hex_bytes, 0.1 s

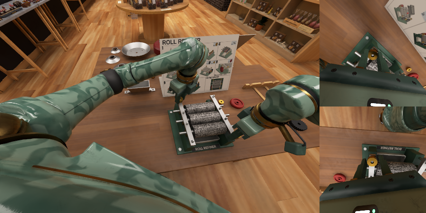R 283 379 142, 0 100 0, -91 0 -43, 35. L 93 379 310, 0 100 0, 79 0 62, 25. Base. Camera 1320, 0 82 58, 100 0 0

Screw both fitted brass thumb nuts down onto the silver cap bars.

800800800800800800A28800800800800800800AE2800800800
